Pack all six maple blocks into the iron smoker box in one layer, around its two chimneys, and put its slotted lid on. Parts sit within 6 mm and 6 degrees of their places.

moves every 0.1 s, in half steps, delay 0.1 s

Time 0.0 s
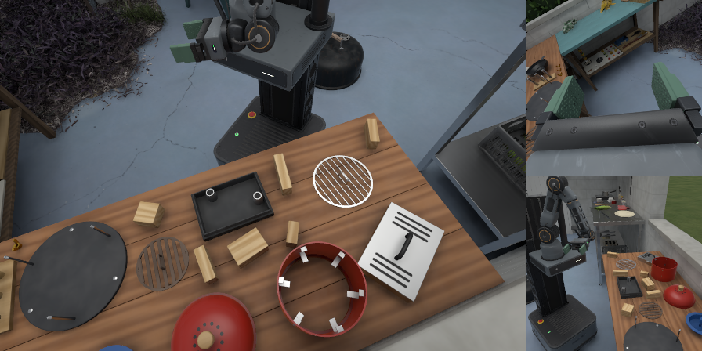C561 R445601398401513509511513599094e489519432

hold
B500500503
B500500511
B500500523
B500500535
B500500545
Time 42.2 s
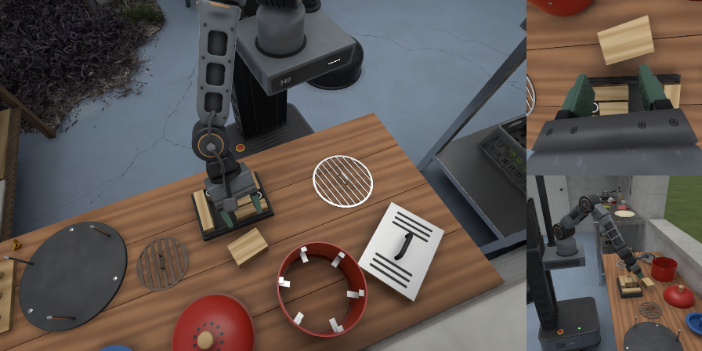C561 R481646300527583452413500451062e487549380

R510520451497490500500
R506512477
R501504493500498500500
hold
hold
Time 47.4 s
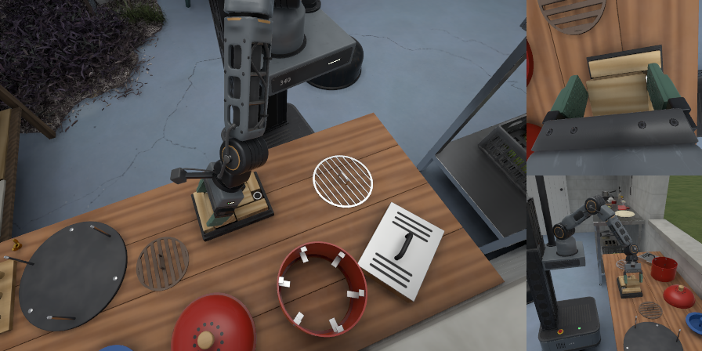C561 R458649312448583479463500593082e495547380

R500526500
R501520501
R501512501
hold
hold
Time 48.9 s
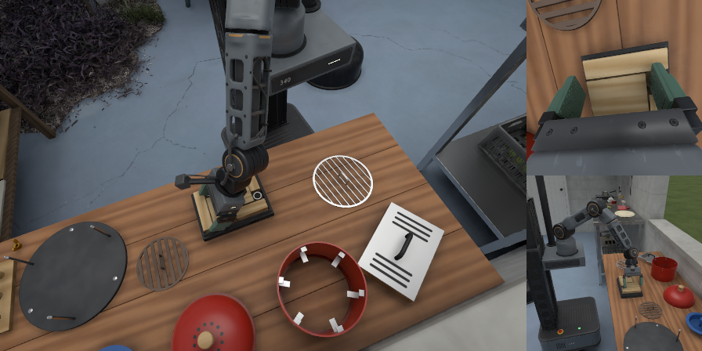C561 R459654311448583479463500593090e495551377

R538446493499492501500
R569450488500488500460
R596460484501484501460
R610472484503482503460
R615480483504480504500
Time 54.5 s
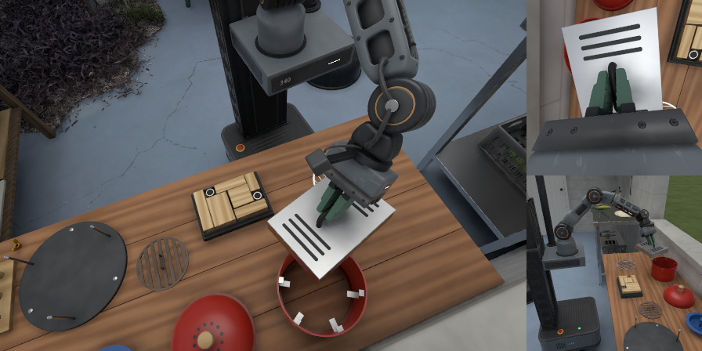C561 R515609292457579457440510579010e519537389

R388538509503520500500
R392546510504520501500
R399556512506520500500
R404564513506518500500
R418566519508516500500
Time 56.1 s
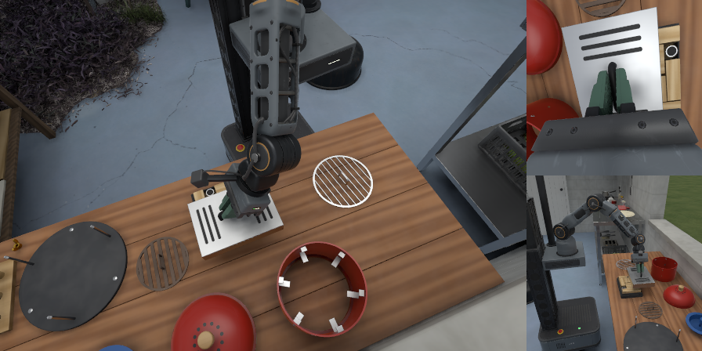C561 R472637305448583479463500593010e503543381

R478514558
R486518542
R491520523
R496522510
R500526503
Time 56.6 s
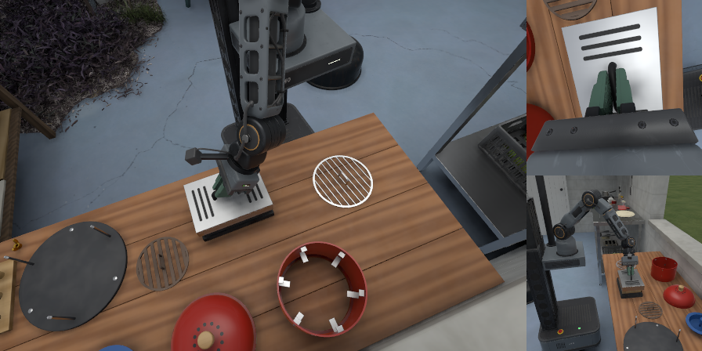C561 R467641318448583479463500593010e500539386

R501528501
R501526499
R500522500
R500520500
R499522501
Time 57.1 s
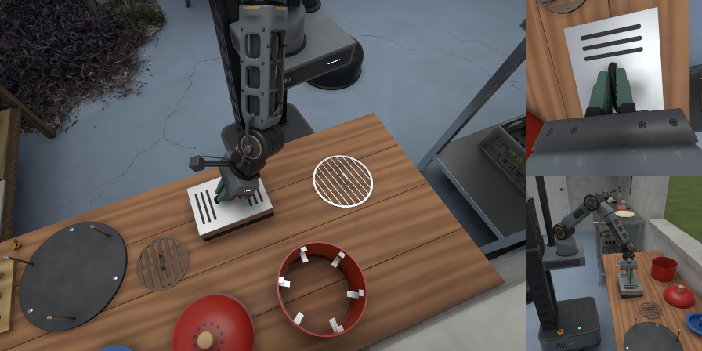C561 R467649318448583480464500593010e500543382

R500520500
R499514499
R499508499
R499502499
hold
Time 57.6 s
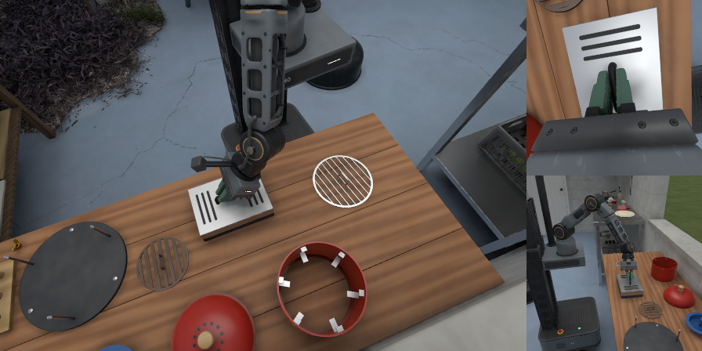C561 R467650319447582479464500593010e500543382

hold
R500498500500500500500
hold
hold
hold
R500500500500500500510
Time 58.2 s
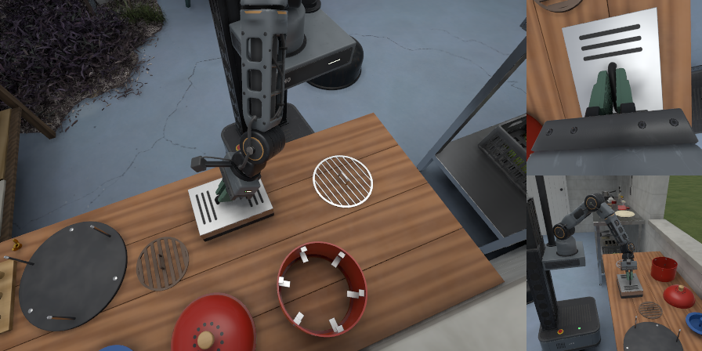C561 R467650319447583480464500593010e500543382

hold
hold
hold
R500500500500500500535
R500488500
R499470499500500497500
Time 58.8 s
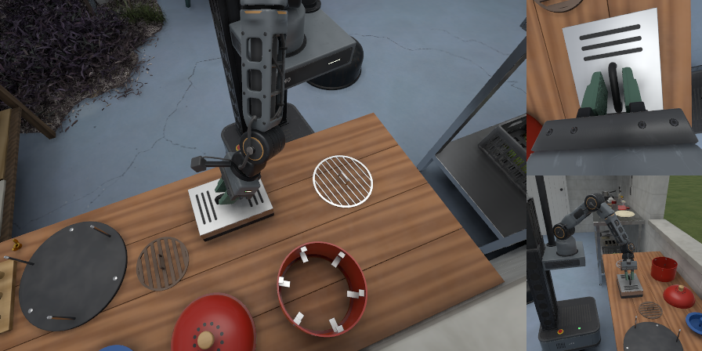C561 R467650319447582479464500593028e500543382

R500446503
R503426509
R507414521
R510414533
R511426540
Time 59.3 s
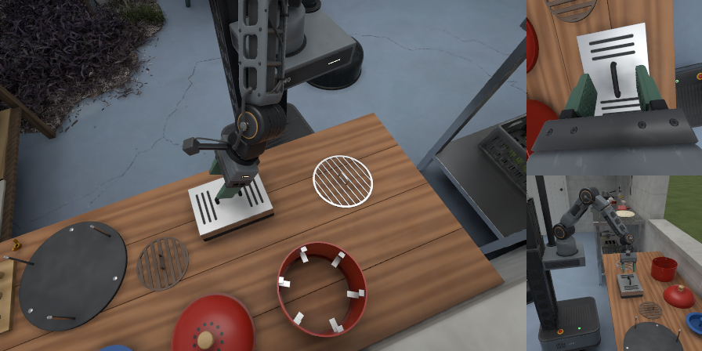C561 R468631322448583479464501593055e501530395

R512442544
R508468531
R503490511
hold
hold
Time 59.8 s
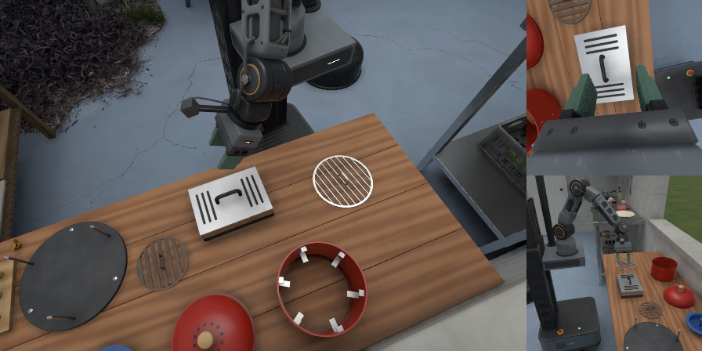C561 R470621329448583479464501593055e503525404

hold
hold
hold
hold
hold
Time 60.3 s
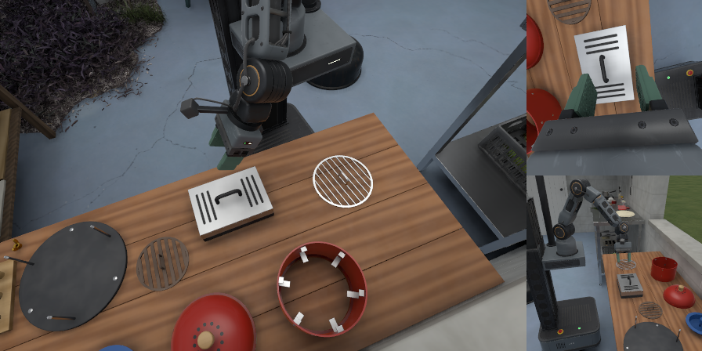C561 R470621329448583479464501593055e503525404

hold
hold
hold
hold
hold
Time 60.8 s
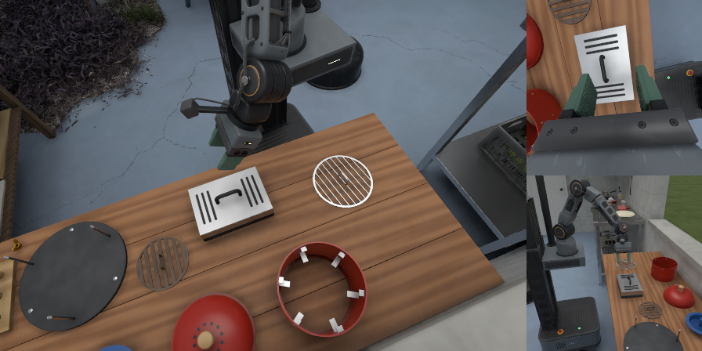C561 R470621329448583479464501593055e503525404

done
